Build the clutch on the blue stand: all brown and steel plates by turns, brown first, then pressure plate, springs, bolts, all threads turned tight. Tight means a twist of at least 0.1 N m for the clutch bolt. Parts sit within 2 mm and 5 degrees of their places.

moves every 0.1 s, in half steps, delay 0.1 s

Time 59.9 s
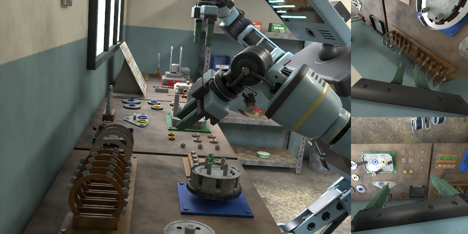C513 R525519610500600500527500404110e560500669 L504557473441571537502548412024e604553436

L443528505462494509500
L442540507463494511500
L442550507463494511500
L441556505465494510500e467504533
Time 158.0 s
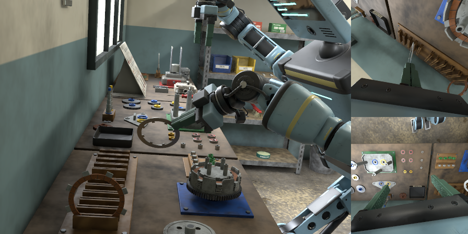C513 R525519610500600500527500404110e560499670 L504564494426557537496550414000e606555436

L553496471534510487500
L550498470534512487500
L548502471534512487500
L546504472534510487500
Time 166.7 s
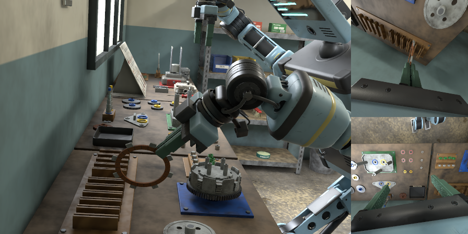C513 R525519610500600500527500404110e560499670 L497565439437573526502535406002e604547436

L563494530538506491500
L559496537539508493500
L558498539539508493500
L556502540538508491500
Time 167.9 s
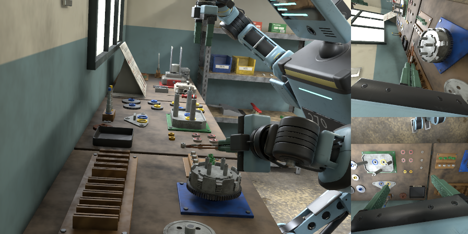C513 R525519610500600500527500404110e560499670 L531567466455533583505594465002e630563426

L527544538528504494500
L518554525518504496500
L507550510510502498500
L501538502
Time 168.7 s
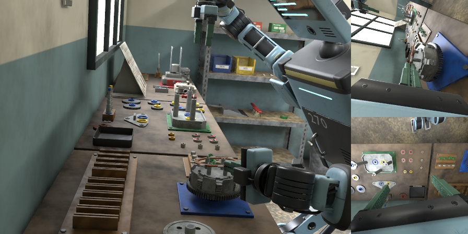C513 R525519610500600500527500404110e560499670 L537580473459519589508598483002e636573429

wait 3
L500506500501500502500
L498514501501502502500
L498516501
L500514500e498500501
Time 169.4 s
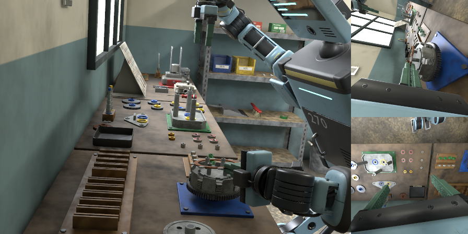C513 R525519610500600500527500404110e560499670 L537582473459518589507598483002e636574429

L500512500e502498499
L500508500
hold
L500502500
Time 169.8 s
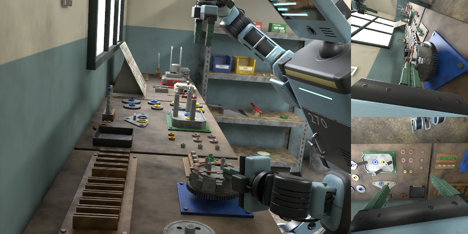C513 R525519610500600500527500404110e560499670 L536584473459518590507598483002e636574429

hold
hold
L500500500500500500510
L500500500500500500507
hold
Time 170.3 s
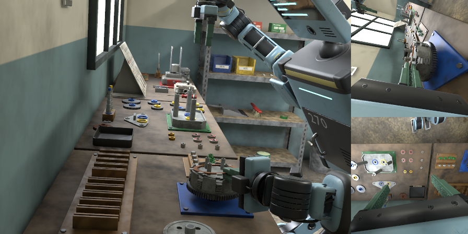C513 R525519610500600500527500404110e560499670 L536585473459518590507598483004e636575429

hold
L501500497
L505498487
L509492476498500501533
L510472478488502499500
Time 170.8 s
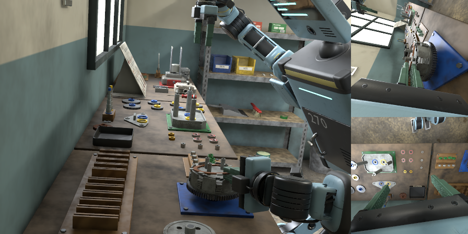C513 R525519611500600500527500404110e560499670 L537584472459518590507598483007e636574429

L507454486478504495500
L497454484470506492500
L487470482465508492500
L480486476465508490500
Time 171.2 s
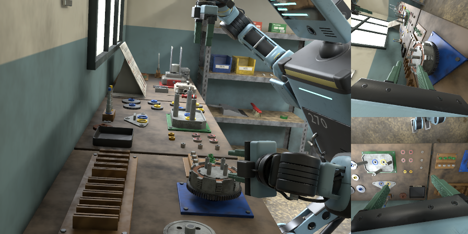C513 R525519610500600500527500404110e560499670 L538577468463532587509595469040e635567427

L477496473463508491500
L473502471463508491500
L470504470463506491500
L470506470463506491500
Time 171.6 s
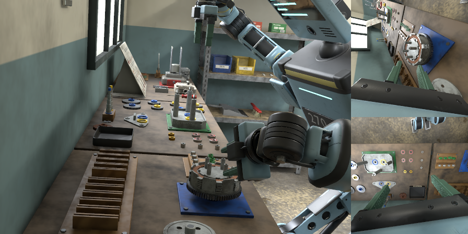C513 R525519610500600500527500404110e560499670 L533575462471556577513582445040e624561428

L470506468464508493500
L470508468464508493500e449464519
L471510467463506491500e452462520
L471512467463506491500e454464524
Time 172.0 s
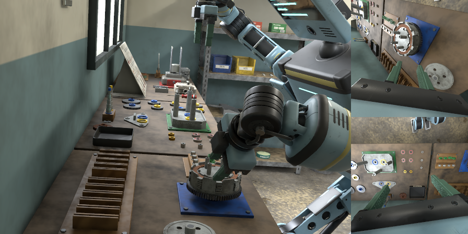C513 R525519610500600500527500404110e560499670 L527577455479577561514564424040e612554432

L471514467463508491500
L472520469463508491500
L472524469463506491500
L475532470464506493500
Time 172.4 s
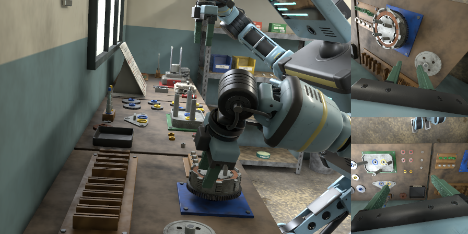C513 R525519610500600500527500404110e560499670 L521580448488591539513540409040e602547437

L478538471464506493500
L481554473465506492500
L483560477467508491500
L488550484475506494500
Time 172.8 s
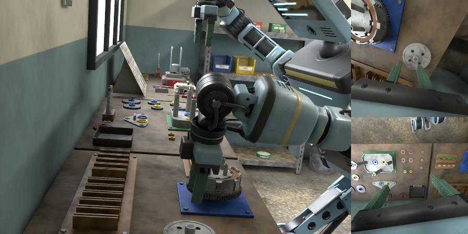C513 R525519610500600500527500404110e560499670 L516588442496599514510514402040e594545444

L493530490483502497500
L497516495
L499508498496500500500
hold
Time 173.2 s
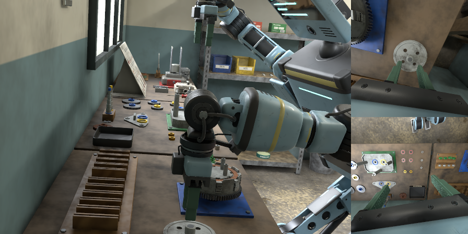C513 R525519610500600500527500404110e560499670 L515595439500600501508501400040e591547447

hold
hold
L507522501
L512544501502498499500
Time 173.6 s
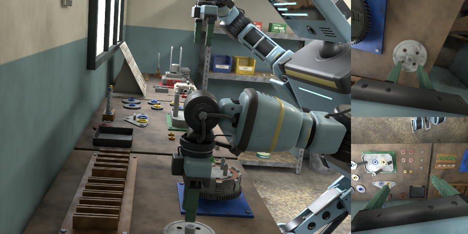C513 R525519610500600500527500404110e560499670 L515596439500600499508500400040e591547447

L511548499
L503538501e505512497
L501524502
L500510500
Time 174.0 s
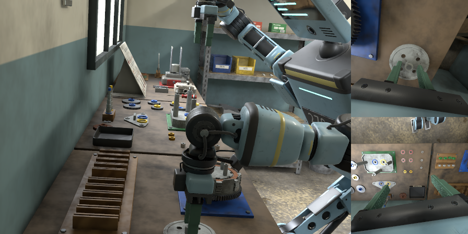C513 R525519610500600500527500404110e560499670 L516605439500600500509500400040e593551445

hold
hold
L500500500500500500460
hold
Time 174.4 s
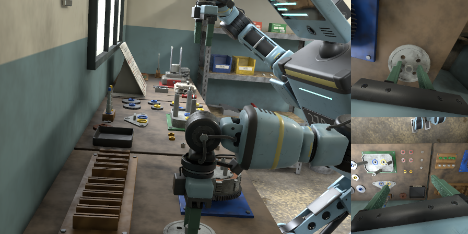C513 R525519610500600500527500404110e560499670 L516606439500600500509500400040e593551445

hold
hold
L500496500
L500480500
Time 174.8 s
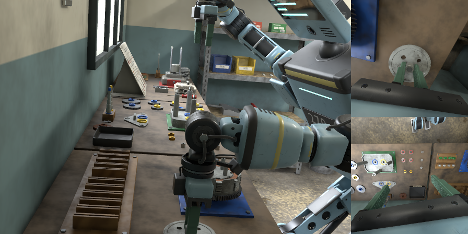C513 R525519610500600500527500404110e560499670 L516606439500600500509500400021e593551445

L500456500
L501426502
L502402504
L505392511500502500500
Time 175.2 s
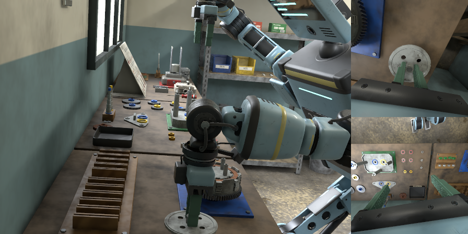C513 R525519610500600500527500404110e560499670 L516597439500600500509500400021e593548445

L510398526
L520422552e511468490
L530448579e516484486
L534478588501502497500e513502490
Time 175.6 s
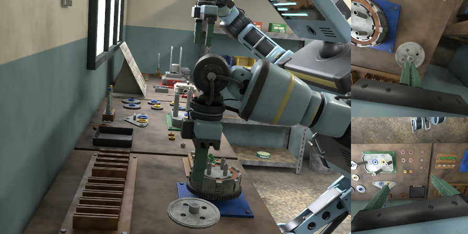C513 R525519610500600500527500404110e560499670 L518576446499600500508500400000e594539444

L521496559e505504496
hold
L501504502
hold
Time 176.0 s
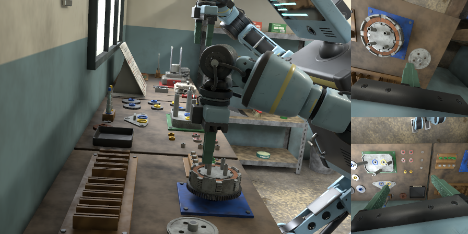C513 R525519611500600500527500404110e560499670 L523574458500600500507500400000e595539442

L500500500
L497504495500504500540
L493516481500510500500
L488532466500518500500
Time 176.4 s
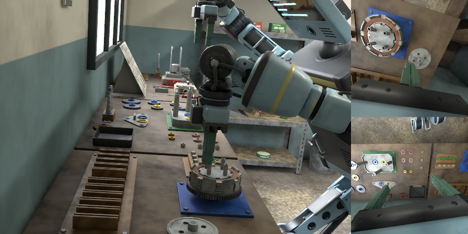C513 R525519610500600500527500404110e560499670 L523574457500600500506500400007e595539442

L483548448498528501500
L480562443498534501500
L484572452498532501500
L489570467498524501500
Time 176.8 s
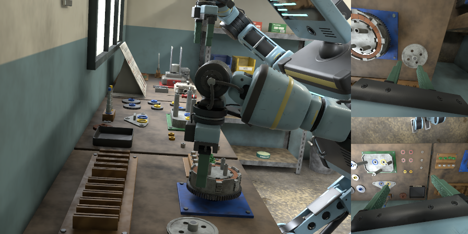C513 R525519610500600500527500404110e560499670 L520583448500600500487500401040e595543443

L495556485498514501500
L498536496501508502500
L498516501
L500506500
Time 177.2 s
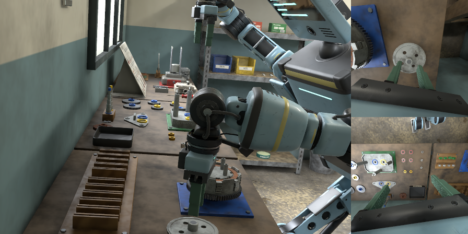C513 R525519610500600500527500404110e560499670 L518595443500600500475500403040e595548443

hold
hold
hold
L500520500
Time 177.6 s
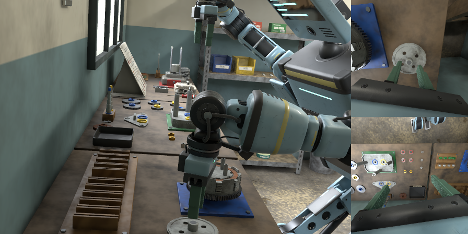C513 R525519610500600500527500404110e560499670 L518596443500600500474500403040e595548443

L499540503
L499546503e496514502
L498536501
L498522501
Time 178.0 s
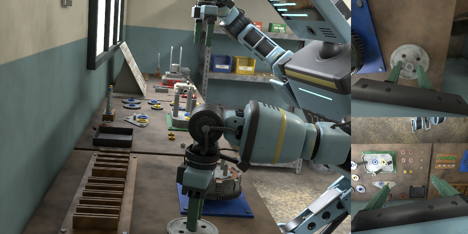C513 R525519610500600500527500404110e560499670 L518604444500600500474500403040e595551443

hold
L500504500
L500502500500500500460
hold
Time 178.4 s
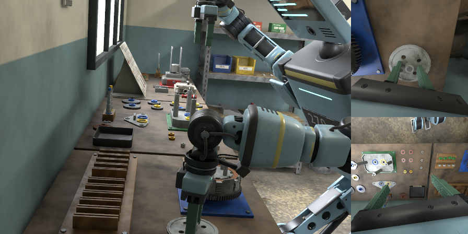C513 R525519610500600500527500404110e560499670 L518606444500600500474500403039e595552443

hold
hold
L500496500
L500482500
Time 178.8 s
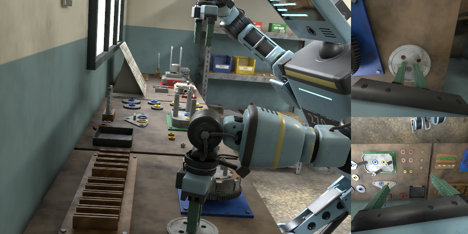C513 R525519610500600500527500404110e560499670 L518606444500600500474500403021e595552443

L500460500
L500430500
L503406501
L503396507499498498500
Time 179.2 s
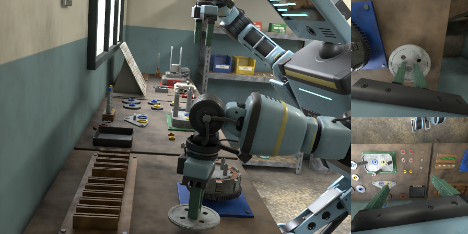C513 R525519610500600500527500404110e560499670 L518595444500600500474500403021e595549443

L508400518499496498500e493452503
L516418543500492500500e503462497
L525442568500486500500
L531468587500480500500
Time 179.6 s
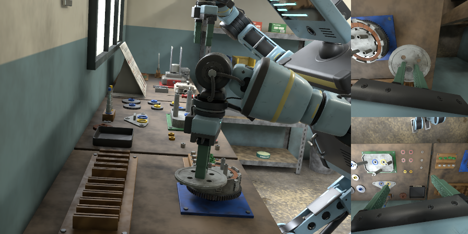C513 R525519610500600500527500404110e560499670 L520577448500600500478500403021e595539443

L534488597502478499500e506492495
L535504599503478497500e502490499
L534506597501478497500e495500504
L531510587502480499500e492506506
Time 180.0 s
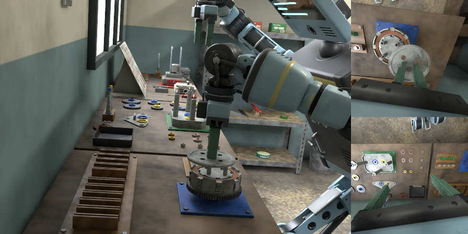C513 R525519610500600500527500404110e560499670 L527574470500600499495499400021e596538442

L526508570502484499500e495496504
L515510542e495490504
L507516519502496499500e502494499
L501512506
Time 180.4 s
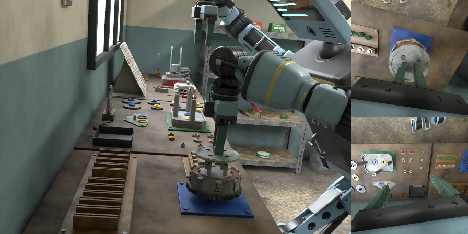C513 R525519610500600500527500404110e560499670 L531575482500600499504499400021e595537443

L500506500
L500502500
hold
hold
hold
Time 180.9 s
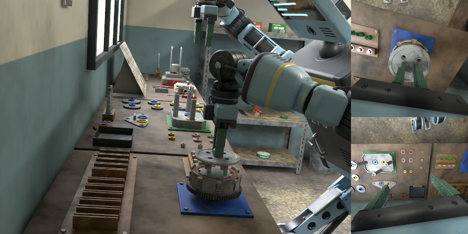C513 R525519610500600500527500404110e560499670 L531577483500600500505500400021e595537443

hold
L500504500498500501500
L502508499
L502508499499500503500
L500506500
L500508500
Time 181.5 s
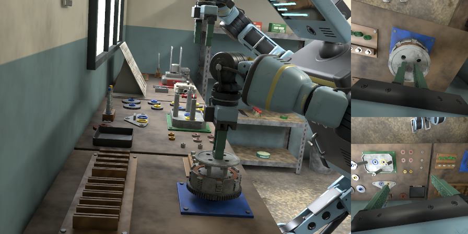C513 R525519610500600500527500404110e560499670 L531578483499600499505499400021e595538442

L500512500
hold
hold
hold
